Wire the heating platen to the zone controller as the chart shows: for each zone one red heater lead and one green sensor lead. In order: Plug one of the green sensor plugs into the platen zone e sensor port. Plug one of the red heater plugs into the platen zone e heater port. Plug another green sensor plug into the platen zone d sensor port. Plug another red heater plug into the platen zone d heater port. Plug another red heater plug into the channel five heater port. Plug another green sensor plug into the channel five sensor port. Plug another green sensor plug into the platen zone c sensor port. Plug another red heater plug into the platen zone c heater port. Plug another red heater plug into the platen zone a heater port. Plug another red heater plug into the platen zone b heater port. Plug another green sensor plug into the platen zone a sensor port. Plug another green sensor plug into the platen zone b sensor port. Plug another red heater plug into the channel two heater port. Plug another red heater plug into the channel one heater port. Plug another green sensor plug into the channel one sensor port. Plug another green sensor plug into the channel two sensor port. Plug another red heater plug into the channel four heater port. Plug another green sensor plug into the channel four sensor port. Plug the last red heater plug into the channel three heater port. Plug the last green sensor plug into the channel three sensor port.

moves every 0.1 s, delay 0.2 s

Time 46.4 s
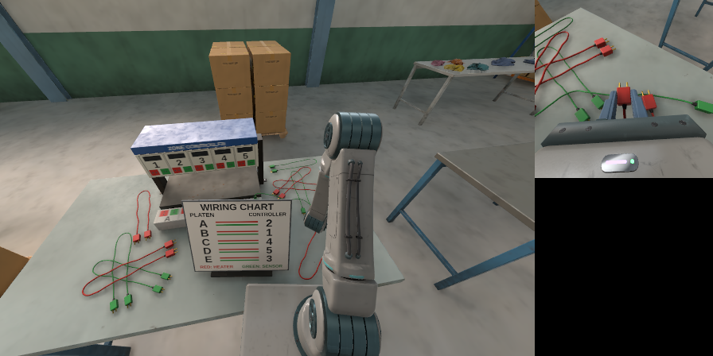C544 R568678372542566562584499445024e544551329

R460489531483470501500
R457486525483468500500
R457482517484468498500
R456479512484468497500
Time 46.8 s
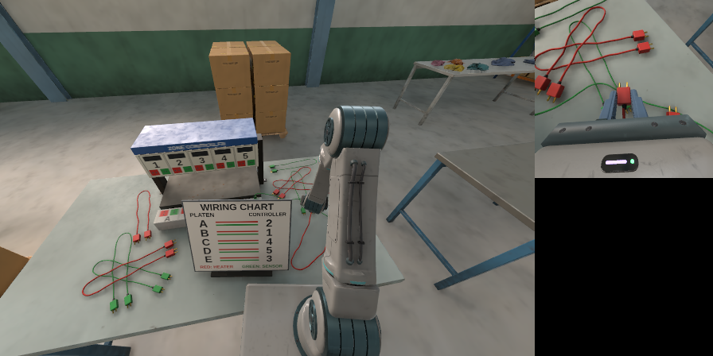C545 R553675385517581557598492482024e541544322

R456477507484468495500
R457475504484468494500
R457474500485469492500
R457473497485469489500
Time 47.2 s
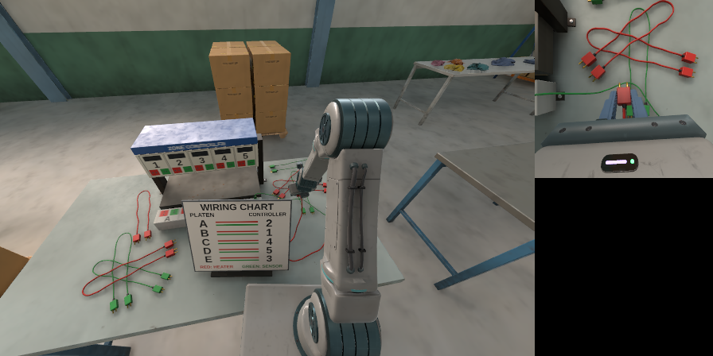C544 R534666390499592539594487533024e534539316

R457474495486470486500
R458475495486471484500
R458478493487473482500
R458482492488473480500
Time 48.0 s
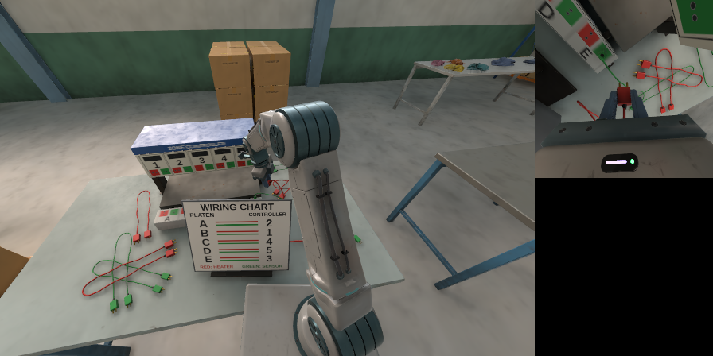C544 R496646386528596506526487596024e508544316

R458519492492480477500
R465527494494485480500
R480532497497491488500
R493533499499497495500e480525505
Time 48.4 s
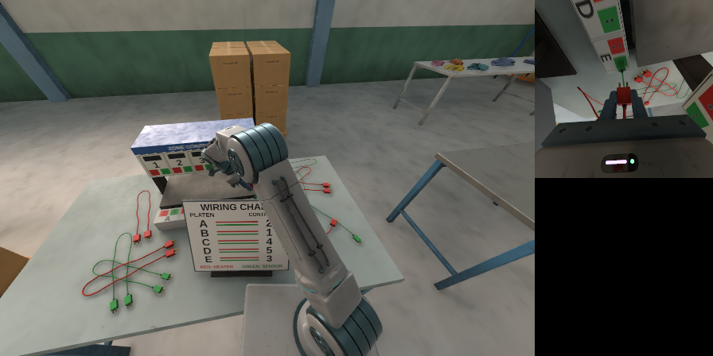C545 R478652383558581508490497599024e487560319

R500528500
R500521499
R501514499
R501508500
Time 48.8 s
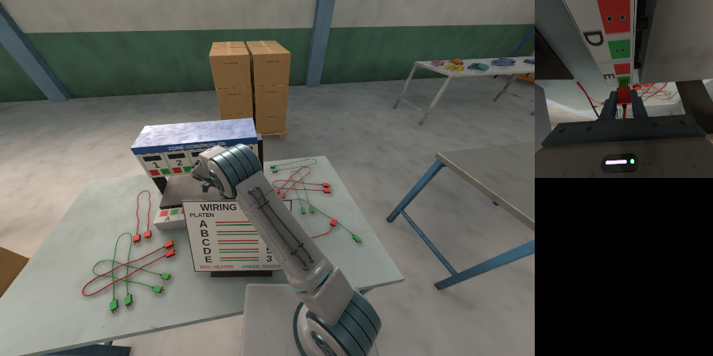C545 R474665383564576510485500599024e481569322

R500504500
hold
hold
hold
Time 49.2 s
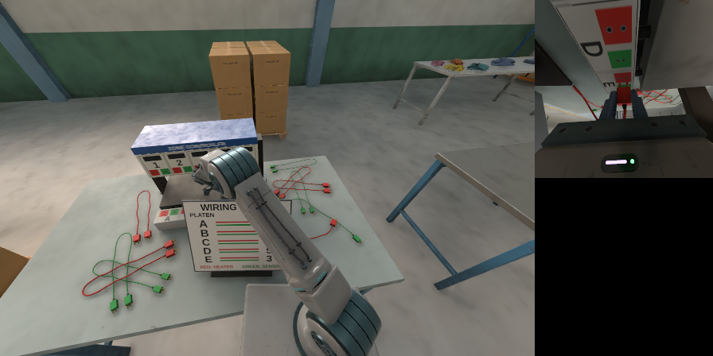C544 R474668383563577510485500599024e481570322

R501500500
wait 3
R500500500
R500501501500500501500
R500503501
R500505500
R500505500
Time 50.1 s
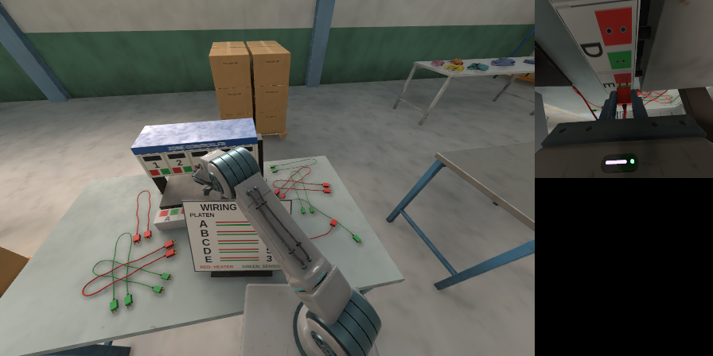C544 R474668383563577510485500599024e481570323

R500505500
R500505500
R500505500
R501506500
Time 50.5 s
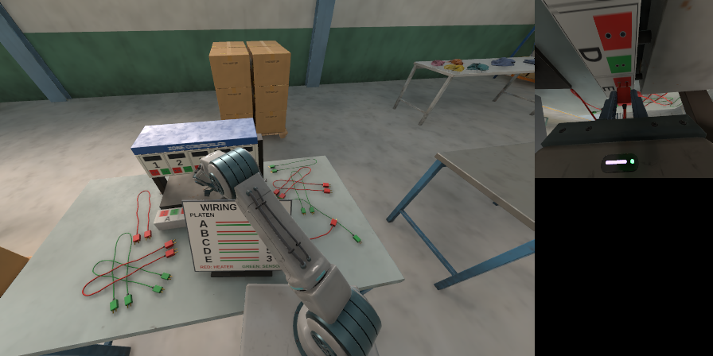C544 R474670383563577510485500599024e480572323

R501507500
R501508501
R501508500
R501510500
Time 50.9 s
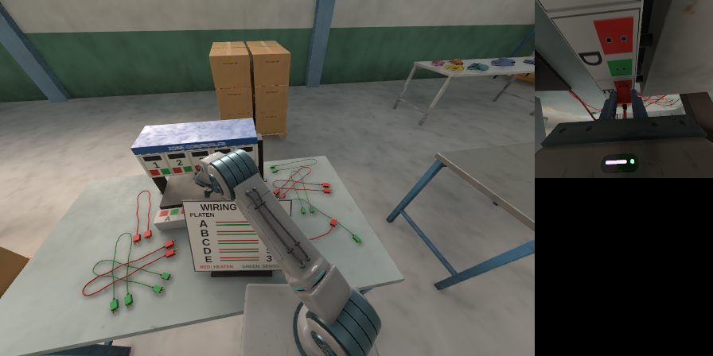C544 R474672383563577510485500599024e480573324

R501510500
R501511500
R501510500
R501512500
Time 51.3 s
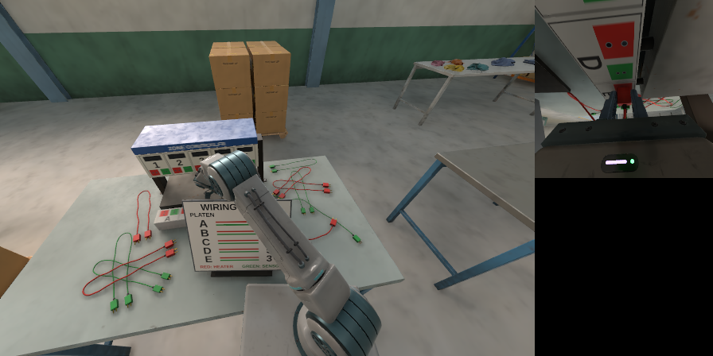C544 R474673383563577510485500599024e479574324

R501514500
R501516500499500502500
R501517500
R501518500
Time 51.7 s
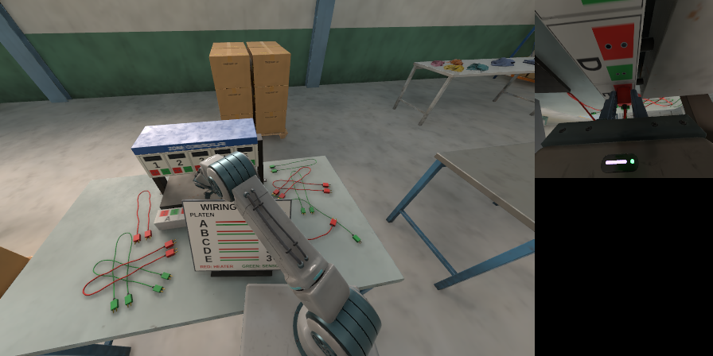C544 R474674384564576510485499599024e479575325

R501516500
R501517500
R499501502500500500500
R500501501500500501500
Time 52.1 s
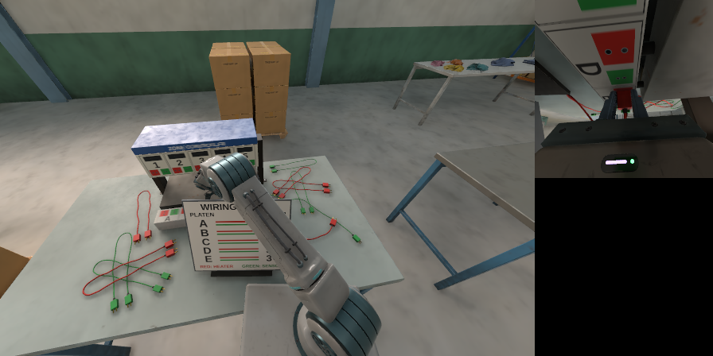C544 R473675384564576510485500599024e478576325

hold
hold
hold
hold
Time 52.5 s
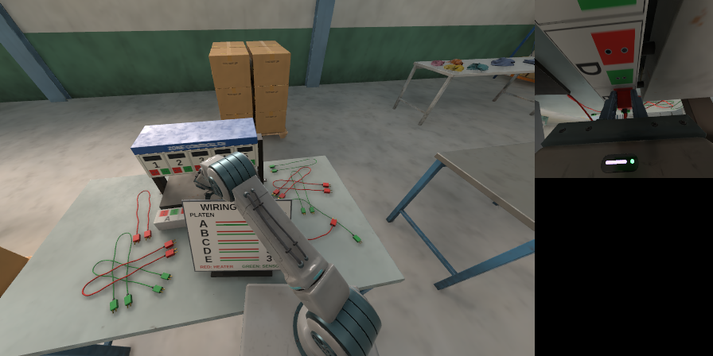C544 R474675383563577510485500599023e479575324

R501504500500500501500
R501506500
R501503500
R501500500
R501499500
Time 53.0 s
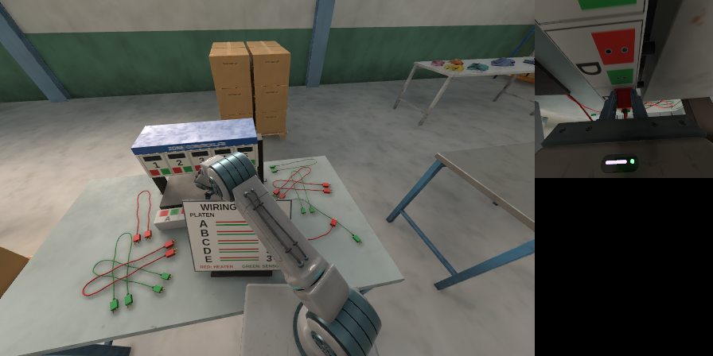C544 R474675383563577510485500599023e479575324

hold
hold
R501499500500500500510
hold
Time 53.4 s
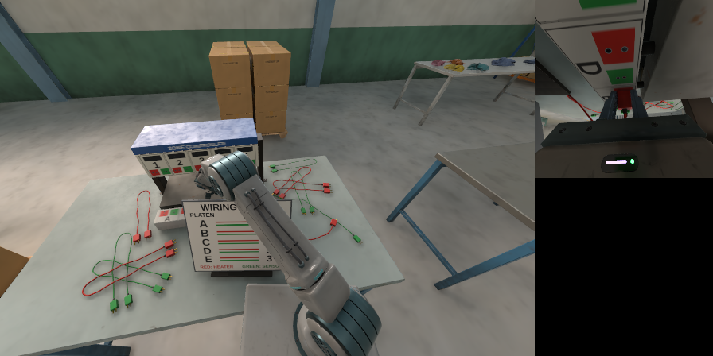C545 R474675383563577510485500599023e480574324

hold
R500500500
R499498500
R498495500
R494488499
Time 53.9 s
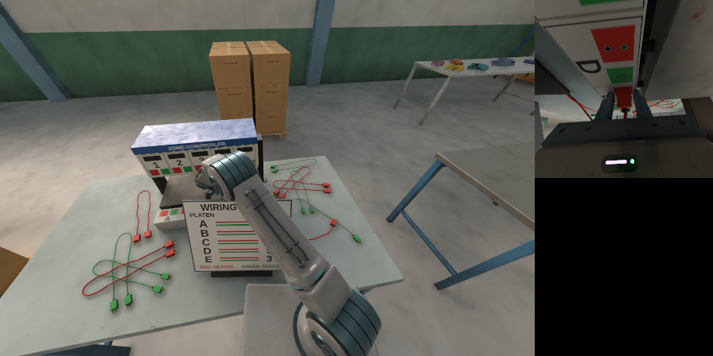C545 R474675383563577510485500599033e480574324

R490480498
R488473498
R487468498
R490464498
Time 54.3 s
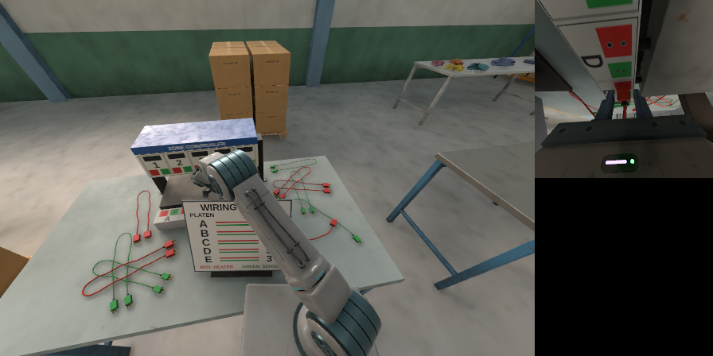C544 R471668383563577510485500599033e480571322

R494462499
R498466500
R500476500
R500487500
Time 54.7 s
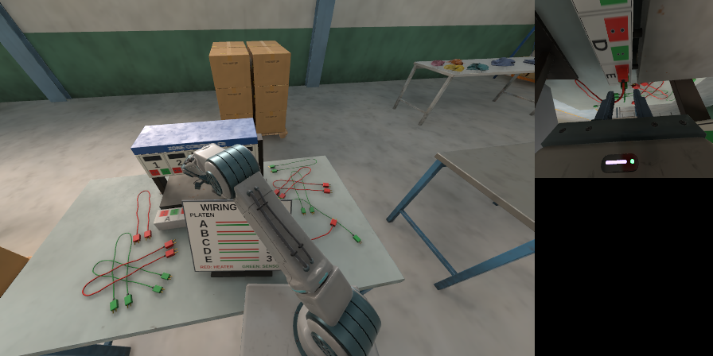C544 R467653382563577510485500599033e482564318

R500495500
hold
hold
B503500505
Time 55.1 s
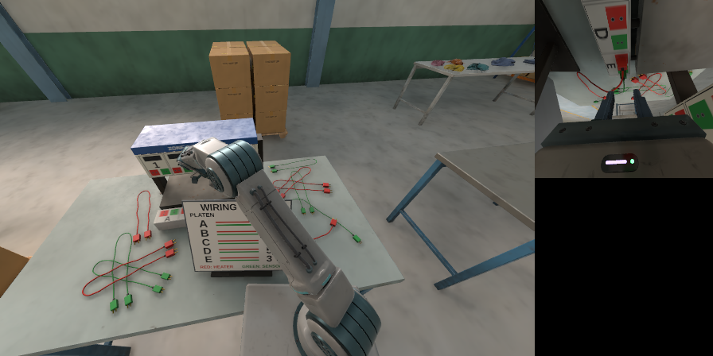C544 R467648382563577510485500599033e483563318

B512500519
R500500500 B523501538
R499501501 B529501550
R498500500 B529501549
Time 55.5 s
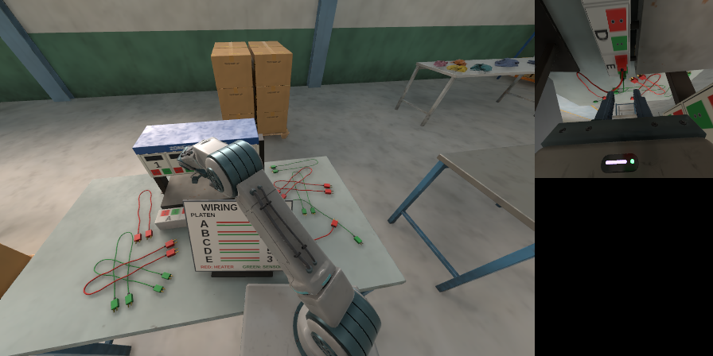C544 R467647382563577510485500599033e481563319

B522501536
B511500518
R502500500
hold
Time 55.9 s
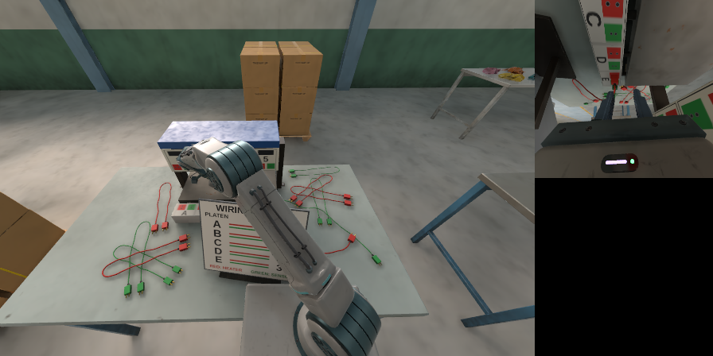C545 R467648382563577510485500599033e482563317

hold
R500500500
hold
hold
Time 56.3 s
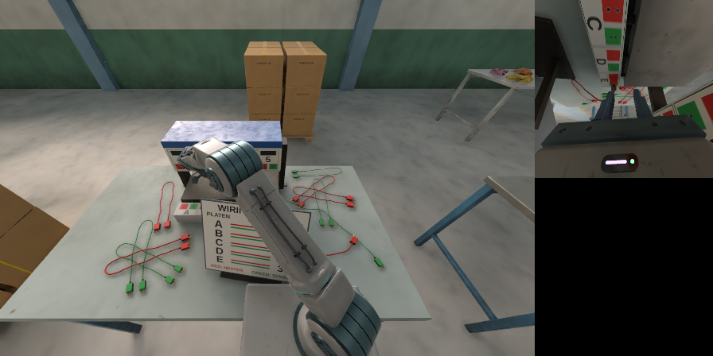C545 R467648382563577510485500599033e483563318

hold
hold
R505489501499501501500
R511475502497502502500
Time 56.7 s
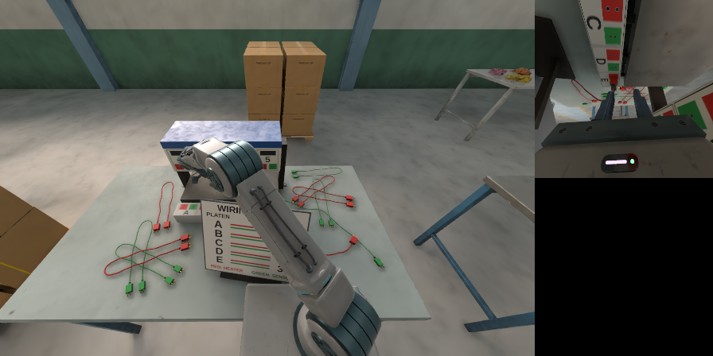C545 R467648382563577510485500599033e483563318

R519459504496504504500
R525447505495505505505
R529441505494505506500
R532441506495505507510
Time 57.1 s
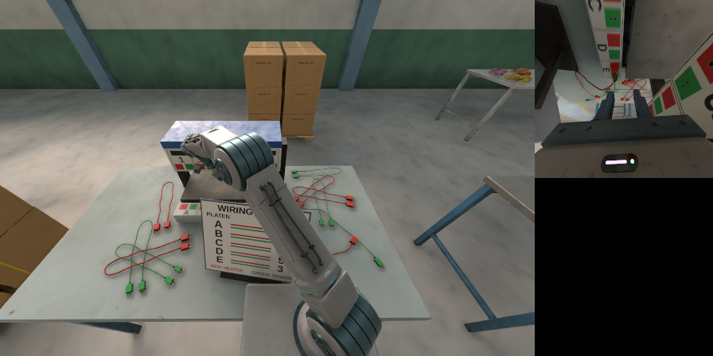C545 R475631383559581502490505599033e491555317

R536444509496505508500
R539448513497505509505
R544455520499504509500
R547463525501504510500
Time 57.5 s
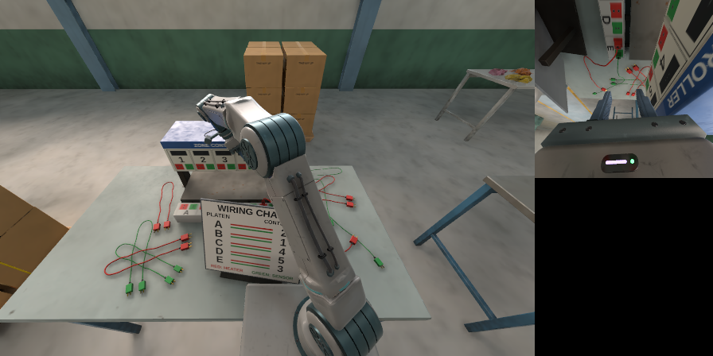C544 R490607387548587493496510599048e505545316

R550475531502505512500
R552487536503505513500
R550504541503504514500
R545519542504504515500
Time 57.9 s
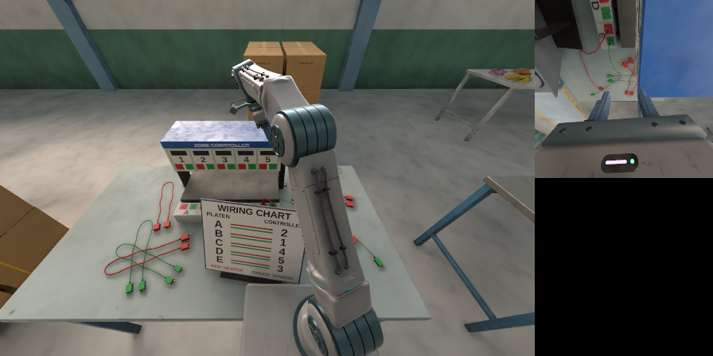C544 R511595400531595493501507600048e518544320

R539532542504504517500
R533541539504503518500
R527549536503503519500
R522555533503504520500
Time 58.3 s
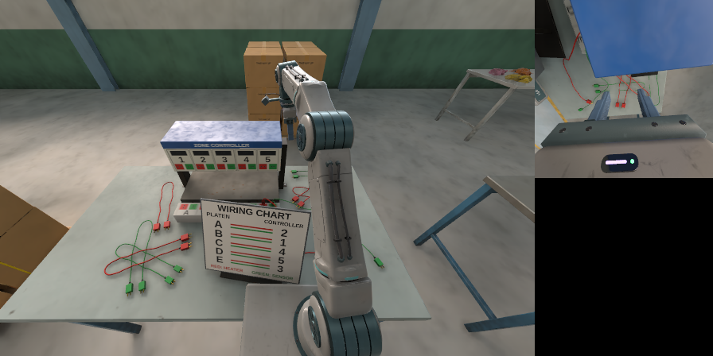C544 R529607418507600497506503600048e532553332

R518559529503504521500
R516560526504504522500
R514561523504506523500
R513562520504507524500
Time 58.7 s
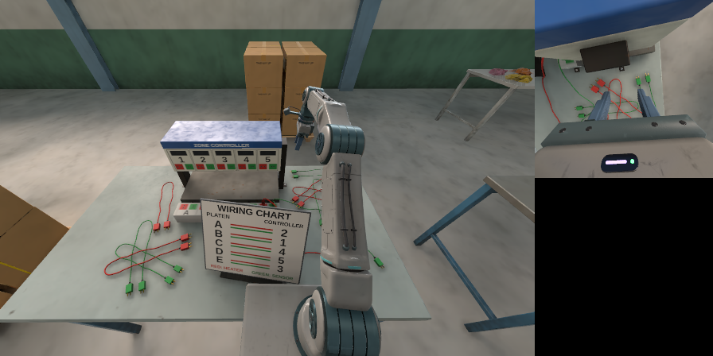C545 R538632431476597502511501599048e548568342

R512563517505507525500
R512562515506508525500
R512556512506509523500
R510548509505509521500
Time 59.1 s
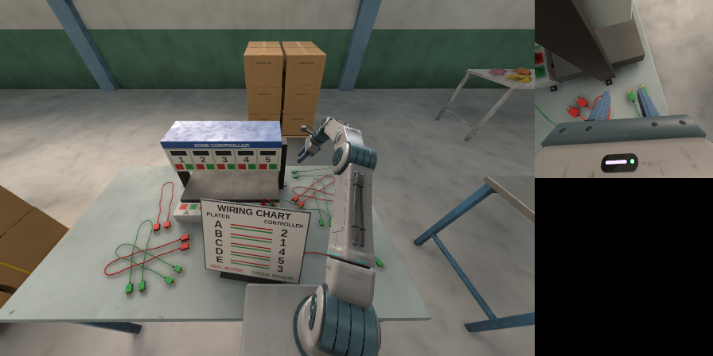C545 R544659438444582513522500598048e565588347

R506535506504508516500
R503522503503505510500
R501510501
R500503500500501501500
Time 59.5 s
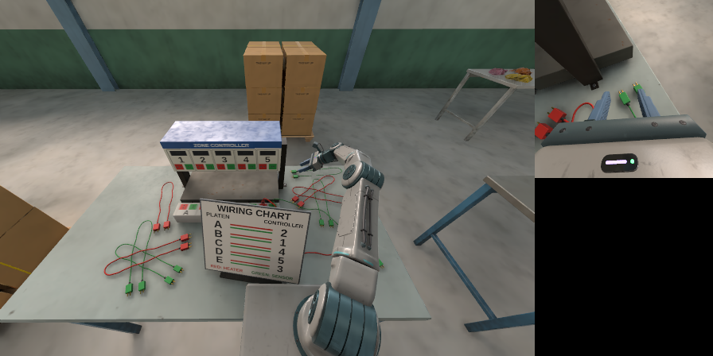C545 R548674441428565524532500595048e576603347

R499500500
hold
hold
hold
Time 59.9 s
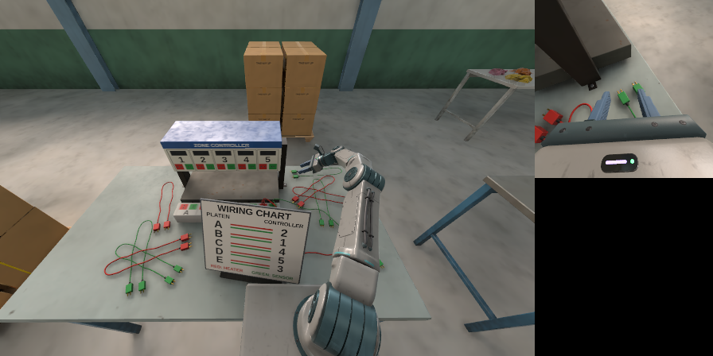C544 R548675442428564525533500594048e576604347

R497505500500500500492
R494510500
R491516501
R489519502
R490518502
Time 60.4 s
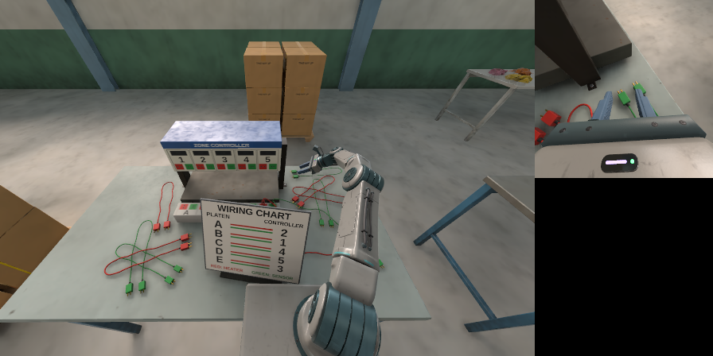C545 R546678442428564525533500594040e575606347

R493513502
R496511500
R497510500
R498510500
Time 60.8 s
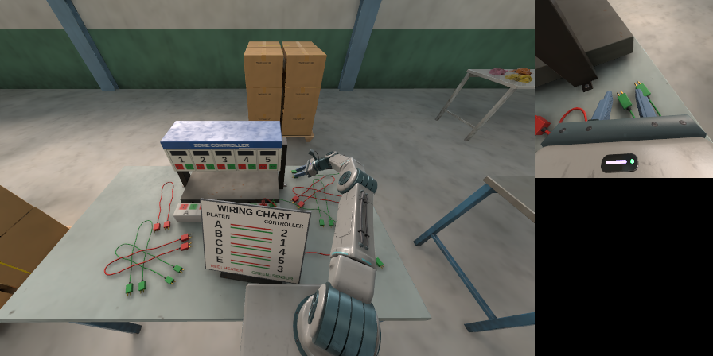C544 R543685442428564525533500594040e574611349

R499510500
R500507500
R501504500
hold
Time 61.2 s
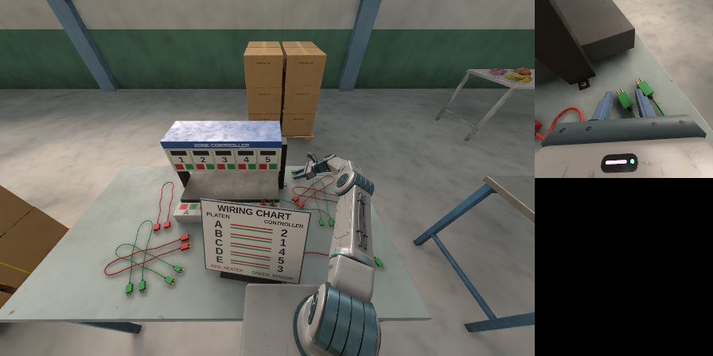C545 R542689442428564525533500594040e573614349

R500501500
R500500500500500500460
hold
hold
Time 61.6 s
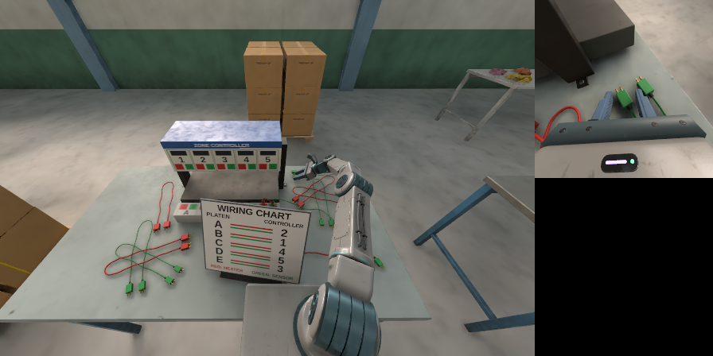C544 R542690443428564525533500594040e573615349

hold
hold
R500496500
R499491500
R500485500
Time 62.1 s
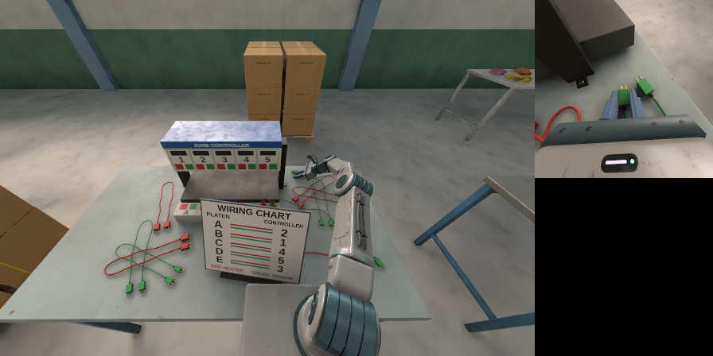C545 R542690442428564525533500594019e573614349

R500480500
R500478500e498480498
R500481499
R499488500
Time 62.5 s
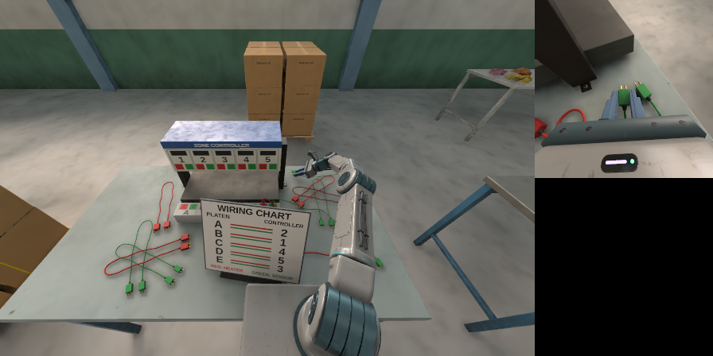C545 R542683443428564525533500594019e573608349

R500496500
hold
hold
R498495492498499497500
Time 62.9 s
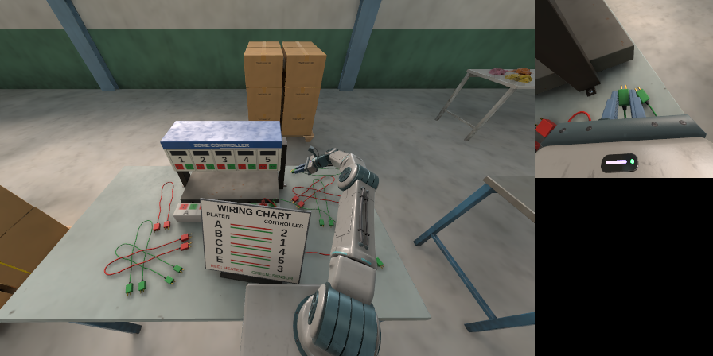C545 R542679442428564525533500594019e573605348

R495490482494497494500
R491482469490495490500
R489479458487494486500
R490475453486494484500
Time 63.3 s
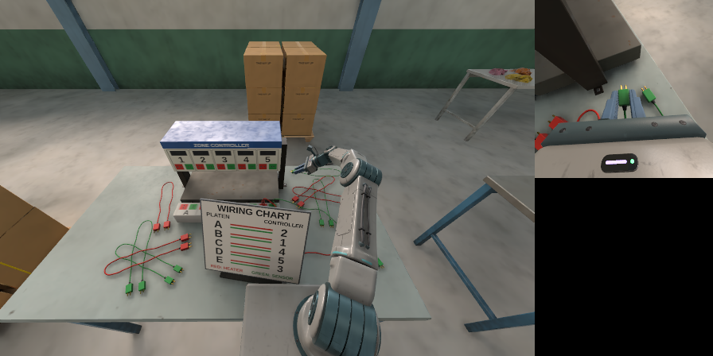C545 R540675435432572517530505595019e571594347

R490474452487495484500
R490475452489495484500
R490476451490495483500
R489476452491495482500
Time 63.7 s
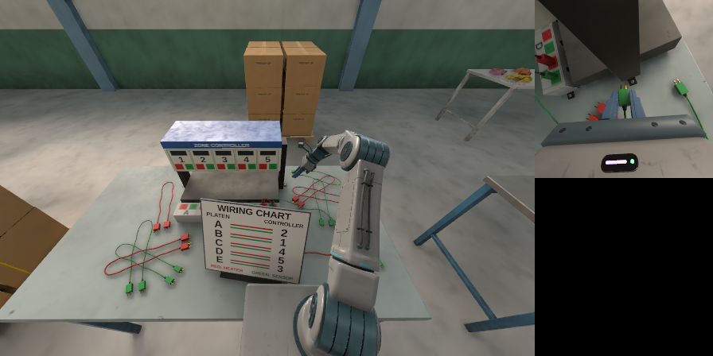C545 R535664414451587498525516595019e561569340

R487476453492496482500
R485477454493495482500
R482478455494495481500
R477480458496494480500
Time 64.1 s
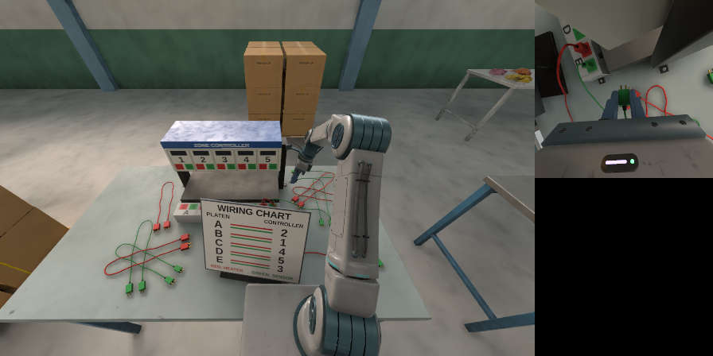C544 R530654394475596485524521595019e546550329

R471482462497492479500
R464486471498490477500
R458491481499490476500
R453496489501490477500
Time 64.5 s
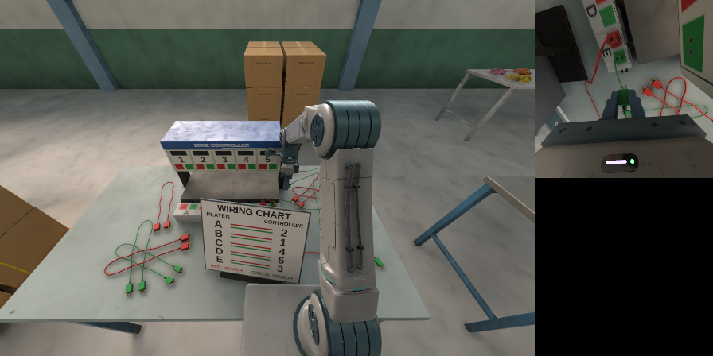C544 R517646378508598480519518596019e528541318

R452500495503490478500
R452505499505490479500
R453511501506490479500
R457519502507491480500
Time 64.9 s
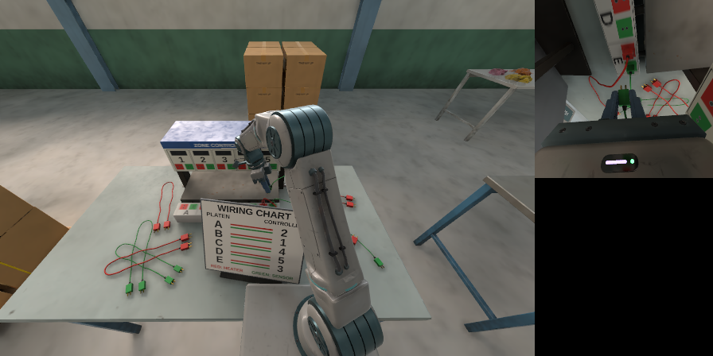C544 R497646376542590487509510599019e507546318

R463525502506493483500e449536502
R478530502504496489500e464531504
R492532501e481523507
R500528500
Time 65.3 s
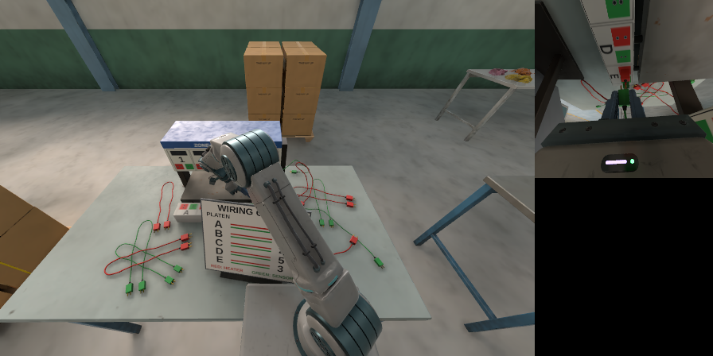C544 R482656377564577499500500600019e488560320

R501521500500500500500
R500514499
R500509500
hold
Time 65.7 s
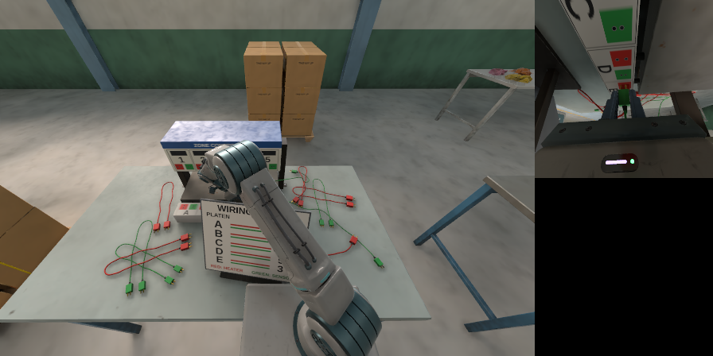C545 R481666377565576500500500600019e484566322

R500501500
hold
hold
hold
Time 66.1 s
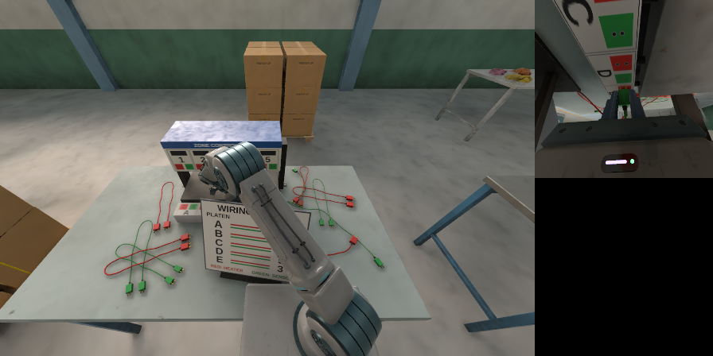C544 R481667377564576500500500600019e484567322

hold
R502500500
R503502501500500501500
R504504501
R504504501
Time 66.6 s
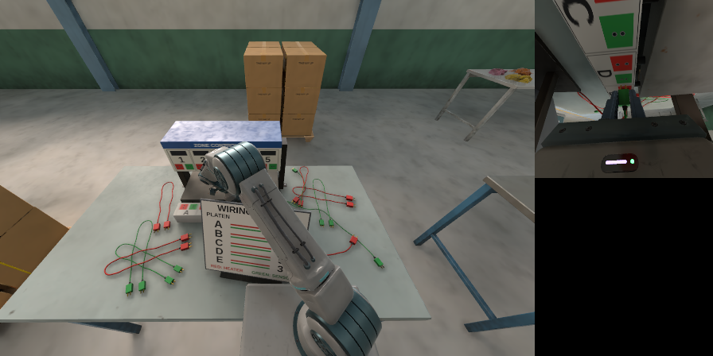C544 R482668377564577500500500600019e485567323

R503504500
R501503500
R500503500
R500504500
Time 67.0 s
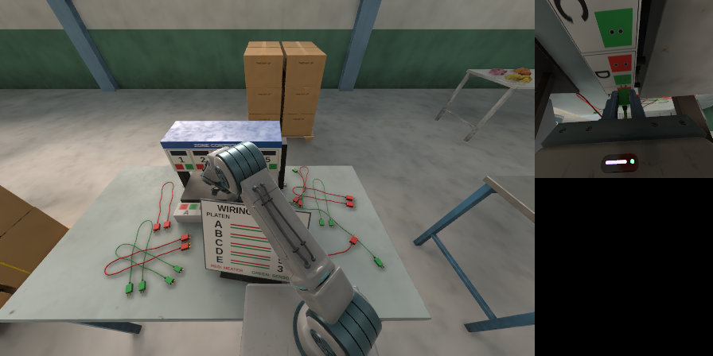C545 R483669377564577500500500600019e485567323

R500505500
R500505500
R500505500
R500505500
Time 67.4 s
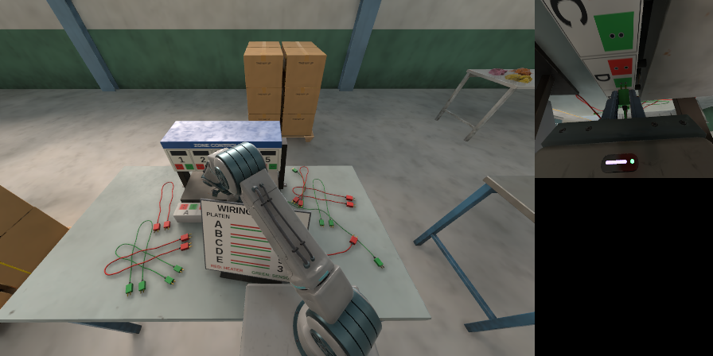C544 R483671377564577500500500600019e484568324

R500506500
R500507500500500501500
R500508500
R500508500
